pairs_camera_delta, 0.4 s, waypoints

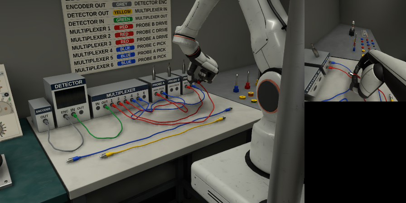R 215 -85 1320, -13 75 64, 95 -9 31, 0, tips 25 51 155, 27 78 157, 9 64 89, -14 61 79, -31 59 72. Base. Camera 482, -4 -94 -34

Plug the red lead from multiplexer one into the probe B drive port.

position x=-67 y=+44 z=+47 rotation rx=-0.2 ry=-13.2 rz=-2.9 thumb thumb_x=+2 thumb_y=+10 thumb_z=-4 index index_x=+1 index_y=-8 index_z=-4 middle middle_x=+0 middle_y=+0 middle_z=+0 ring ring_x=+0 ring_y=+0 ring_z=+0 little little_x=+1 little_y=+0 little_z=+1 | base forward=+0 left=+0 turn_left=+0.0
